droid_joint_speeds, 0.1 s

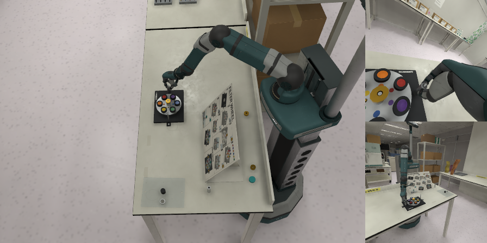R joints 47 68 88 -14 15, 504 -445 963, 14 8 -99, 51 -86 0, 5, tips 16 32 124, 16 58 126, 6 45 62. Torso joints 899. Base. Camera 718 758 2565, -12 -51 -85, -95 31 -6

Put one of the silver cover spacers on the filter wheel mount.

[0.00, 0.03, -0.03, 0.00, 0.00, 1.00, 0.000, 0.000, 0.000, 0.000, 0.000, 0.000, 0.000, 0.000, 0.000, 0.000, 0.000, 0.000, 0.00]
